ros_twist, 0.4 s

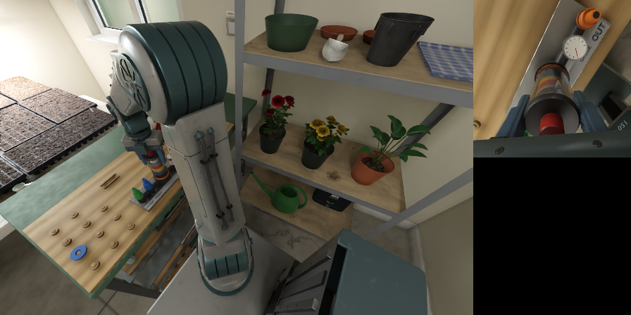R 447 -97 975, 0 0 -100, -78 -63 0, 54. Base. Camera -32 85 1459, 37 -55 -75, -83 -56 0

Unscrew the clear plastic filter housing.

twist: {linear: {x: 0.000, y: 0.000, z: 0.000}, angular: {x: 0.00, y: 0.00, z: 0.01}}
gripper: {position: 0.065}
cmd_vel: {linear: {x: 0.000, y: 0.000}, angular: {z: 0.000}}
